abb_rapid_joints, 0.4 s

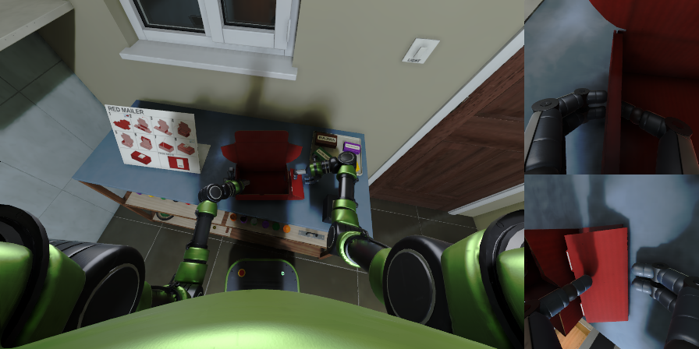R joints 16 15 72 68 -104 80, 538 -181 22, 2 50 -87, 3 -87 -50, 49, tips 0 -33 130, 12 33 132, -12 33 132. L joints -4 -12 103 47 -56 64, 537 124 21, 68 -1 -73, 1 -100 2, 7, tips 0 11 128, 12 -13 130, -12 -13 130. Torso joints 644. Base. Camera 97 0 833, 50 1 -86, 1 -100 0
T_ROB_R: MoveAbsJ [16.1,15.1,72.2,68.3,-104.3,79.7], vmax, fine, tool0;
T_ROB_R: g_MoveTo 48.8;
T_ROB_R: Set_thumb [0.0,-33.1,130.4];
T_ROB_R: Set_index [11.5,32.9,131.8];
T_ROB_R: Set_middle [-11.5,32.8,132.0];
T_ROB_L: MoveAbsJ [-4.2,-11.5,103.1,47.5,-56.1,64.3], vmax, fine, tool0;
T_ROB_L: g_MoveTo 7.0;
T_ROB_L: Set_thumb [0.0,11.4,128.0];
T_ROB_L: Set_index [11.5,-12.7,130.4];
T_ROB_L: Set_middle [-11.5,-12.7,130.4];
Set_torso [644.0];
Set_base [0.0,0.0,0.0];

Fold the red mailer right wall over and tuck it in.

T_ROB_R: MoveAbsJ [13.6,14.3,74.1,66.0,-102.0,81.7], vmax, fine, tool0;
T_ROB_R: g_MoveTo 51.1;
T_ROB_R: Set_thumb [0.0,-35.1,131.4];
T_ROB_R: Set_index [11.5,33.1,131.9];
T_ROB_R: Set_middle [-11.5,33.1,132.1];
T_ROB_L: MoveAbsJ [-4.2,-11.9,101.3,49.9,-53.4,60.0], vmax, fine, tool0;
T_ROB_L: g_MoveTo 4.9;
T_ROB_L: Set_thumb [0.0,10.6,127.5];
T_ROB_L: Set_index [11.5,-11.1,129.7];
T_ROB_L: Set_middle [-11.5,-11.2,129.0];
Set_base [0.0,0.1,0.0];
